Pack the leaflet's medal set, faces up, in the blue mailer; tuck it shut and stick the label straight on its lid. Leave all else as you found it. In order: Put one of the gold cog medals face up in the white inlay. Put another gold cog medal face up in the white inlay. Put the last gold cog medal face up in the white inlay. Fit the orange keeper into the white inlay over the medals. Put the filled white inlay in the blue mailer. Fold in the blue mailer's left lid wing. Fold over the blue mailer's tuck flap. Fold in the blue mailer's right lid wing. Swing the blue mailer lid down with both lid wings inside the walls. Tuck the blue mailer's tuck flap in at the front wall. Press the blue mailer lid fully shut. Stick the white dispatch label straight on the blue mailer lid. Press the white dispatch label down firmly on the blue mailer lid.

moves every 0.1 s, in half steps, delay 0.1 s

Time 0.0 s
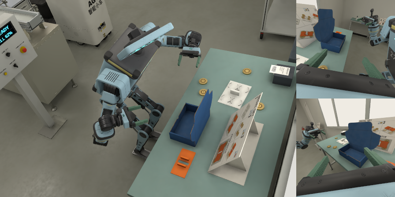C547 R450800500592518534536493407110e371857506 L518807595467532411407504536110e521840701

hold
R500494500 L500494500
R500482500e493480500 L500482500e500480503
R500466500e490464503 L500466500e498460506
R497454500498500499500e493454500 L499452502498500499500e499448504
R497446500e494450491 L499446502e504448501
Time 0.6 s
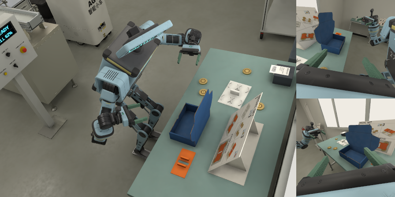C547 R449793500592518534536492407110e369850505 L518799595467531411407504536110e521832701

R500450500e493452492 L500450500e503452500
R500458500e496456499 L500456500e499454502
R500460500e496460502 L500460500e496456502
R500460500e496458502 L500462500501500498500e496456502
R500462500e496458502 L500462500e495454504
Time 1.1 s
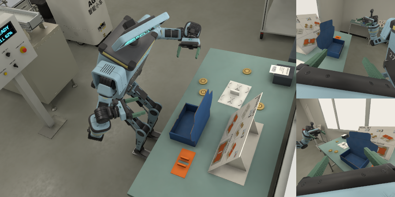C547 R449780500592518534536492407110e368837504 L518787595467532411407505536110e521819701

R501468498e494462508 L500470500e491458506
R503484500502500501500e492472514 L501484498500500503500e485468507
Re495488511 L501500498
R500502500
hold
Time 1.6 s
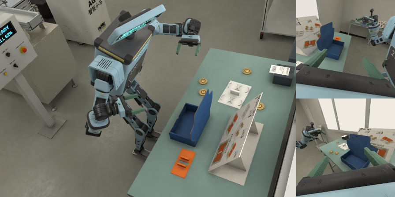C547 R450777500592518535536493407110e367831506 L518784595467532411407503536110e519813703

hold
R500498500
E507501
E530502
E560504
E586506
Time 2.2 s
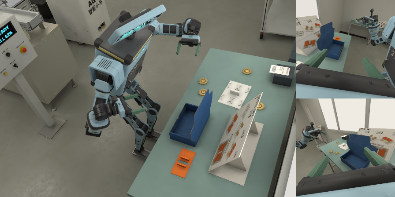C547 R450777500592518534536493407110e367831506 L518783595467532411407504536110e519813703

E593507
E578506
hold
hold
hold
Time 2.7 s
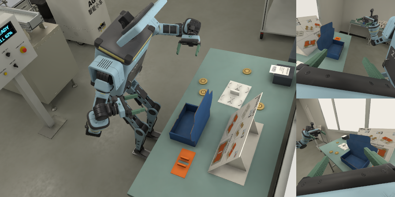C547 R450776500592518534536493407110e367831506 L518783595467532411407504536110e519813703

hold
hold
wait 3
B501503498
B502506496
B504510494
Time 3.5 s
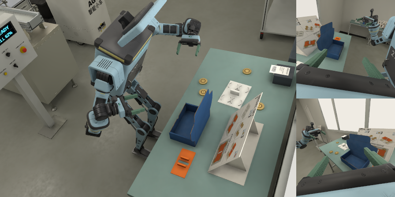C547 R450777501592518534536493407110e367831507 L519783595466532411407504537110e520813703

B505514492
B507518489
B508522487
B509525485
B510527483
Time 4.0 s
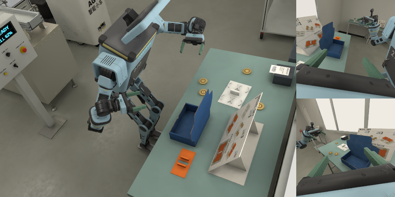C547 R453776507594518530531493405110e370831517 L526783598462532413409504541110e532813706

B511529481
B512531480
B513534479
B514536478
B514536478
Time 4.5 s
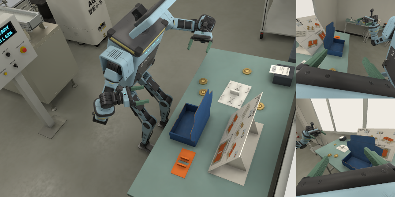C547 R458776517596518522524493403110e377831533 L539783602456532416412504548110e553813709

B514537477
B514537477
B514537477
B514537477
B514536478
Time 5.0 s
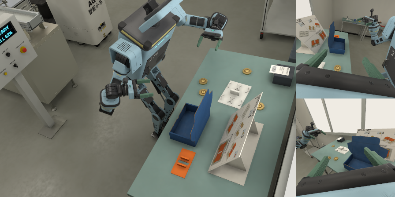C547 R466776528597518514515493401110e386831551 L553783605448532420417504555110e577813710

B514534478
B513533479
B511530481
B510528483
B509525484
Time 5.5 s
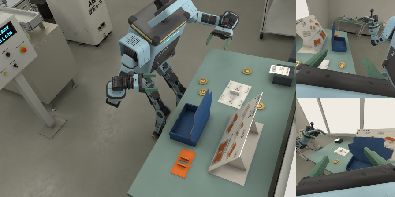C547 R473776536598518506508493401110e395831566 L566783607442531425421504562110e598813710

B509523486
B508520488
B506516491
B504511493
B503508495
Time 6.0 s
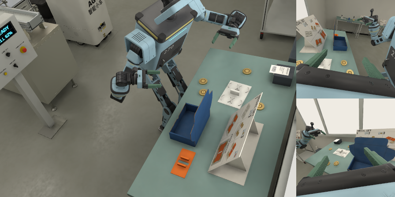C547 R478776541598518502503493400110e401831573 L574783608439531427424504565110e610813709

B501504497
hold
hold
hold
hold
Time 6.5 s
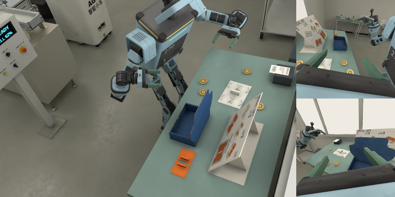C547 R477776541598518501503493400110e401831574 L574783608439532427424504565110e611813709

hold
hold
hold
R521514498500500506500 L514516500507488501500
R548530496500500514496 L530536501517474503495
R573544496500500523500 L545552502525462502500
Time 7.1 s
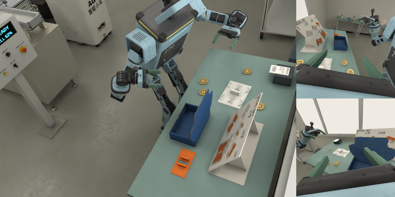C547 R481779541598521502503493400110e401830573 L576785607444534425420501560108e611811713

R590556493500500528496 L555558503530456504497
R596562493499502530500 L554560505530456504500
R593562493500502528497 L551560505528456505497
R586560500500502528500e512434431 L548556505527458504500
R574558507499502527500e537460439 L544550506525462502500
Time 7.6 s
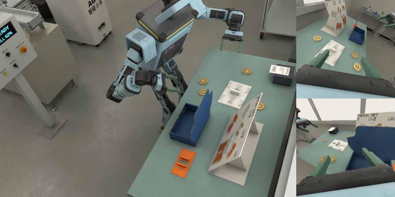C547 R506794539589546502505495400099e400814556 L590802608474554420404486522099e611806721

R568560513499502527496e571504449 L543550508525464502497
R571568527502502530500e604538462 L547556509527460504500
R574576544502502533497e614538468 L552560509530456504497
R566578561501500534500e606528477 L554560510530454504500
R556582574499500535497 L554564513533452504497
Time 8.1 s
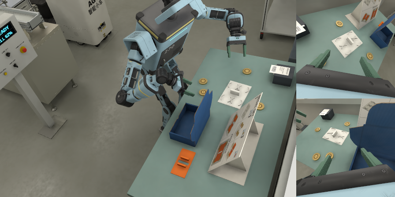C547 R526812547573569502505497400092e425820546 L603817610501573432404482480093e612807717

R548582583499500533500 L553564515533450504500
R544580587499500533497 L553564515533450504497
R540578586500500531500 L550564515533452504500
R538570579502500530500 L547560515531454505500
R529556562500500523500e570512514 L538548512525462502500
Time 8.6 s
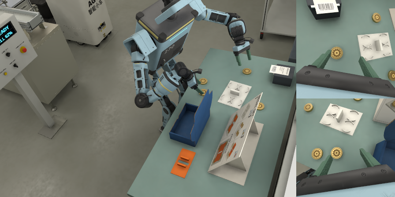C547 R539834570548587502506499400086e452828549 L618835614522590463425492435087e612811705

R518538542499500516500e544494501 L528534511518472501500
R507518521500500508500e520490497 L513518507510486501500
L503506503504496501497
L500502500501500499497
hold
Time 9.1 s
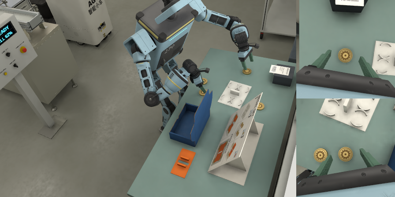C547 R543841578539592502506500400086e458827549 L623841616526594479438500422084e612812701

R500500500
hold
hold
R499522504500500500495 L496522499499500501497
R499544507500500500493 L494544497500500503495
R500548506 L494550497
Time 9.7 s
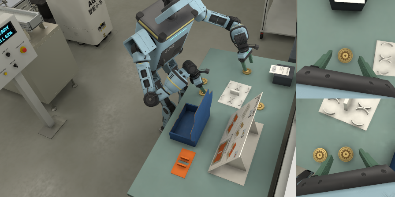C547 R543846579539592502506500400079e456829551 L623846615526594479437500422079e611814702

R500542503 L497542497
R500538503 L499538499
R500532500 L497532500
R500518500 L500518500
hold
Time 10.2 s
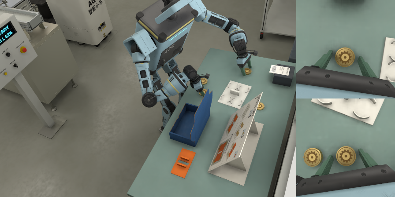C547 R543854579539592502506500400079e453831553 L622855615526594479437499422079e609817702

hold
R499504501501500501460 L500500500500500500460
R499504501500500500460 L500500500500500500460
R499502499499500501460 L501500501500500500460
R500502497499500501460 L500500500500500500460
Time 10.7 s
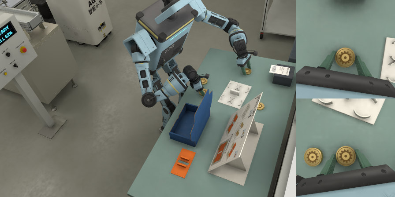C547 R543854580539592503506501400059e453831553 L622855615526594479437499422059e609817703

R500502497500500500490 L500500500500500500490
R500502497500500500490 L500500500500500500490
R500502497500500500490 L500500500500500500490
hold
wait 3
R501484499 L500480500
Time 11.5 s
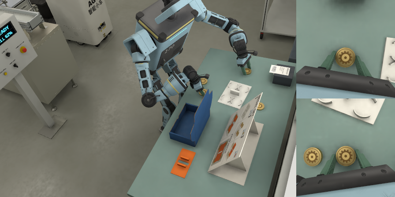C547 R543854580539592503506501400059e453831553 L622855615526594479437499422059e609817703

R501462499 L499458496
R501440501 L495440482
R501432501 L487438465500498500500
R500440500e527472478 L475458434500496500500
R500458500e518466473 L466482409501494499500e498488401
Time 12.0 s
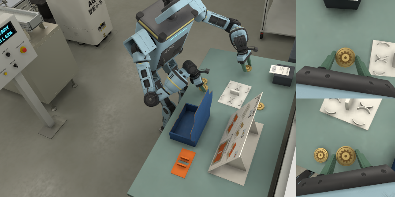C547 R543841579539592503506500400059e459826549 L619842607526594479439499421059e610814692

R500478500e508478483 L462496396500492497500e493482395
Re503492494 L463498397499492499500e489472400
L463502406500494500500e482478407
L467502413499496499500e473486416
L475502434499496499500
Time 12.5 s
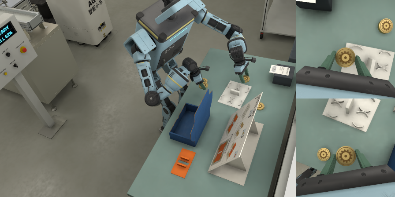C547 R543838580539592503506501400059e460823546 L609843580528594482444501417059e606809664

L484500456
L493500479
hold
hold
hold
